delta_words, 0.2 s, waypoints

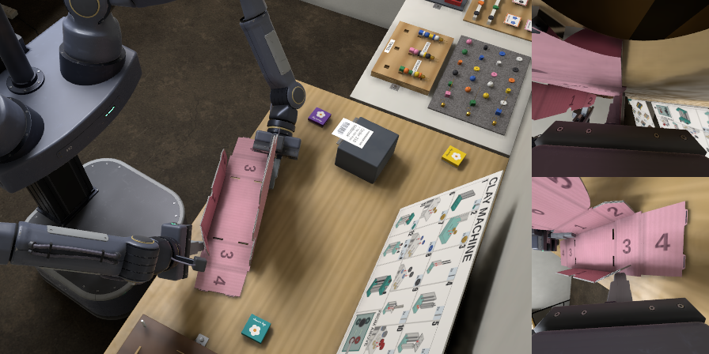R -149 1079 550, 38 77 51, -9 58 -81, 0. L 9 1095 727, -21 45 -87, 98 6 -21, 2. Base. Camera 1896, 0 83 56, 100 0 0

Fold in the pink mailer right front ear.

R right 15 up 2 away 3 tipaway 4 ccw 2 tipleft 2 L left 1 down 1 cw 1 close 2
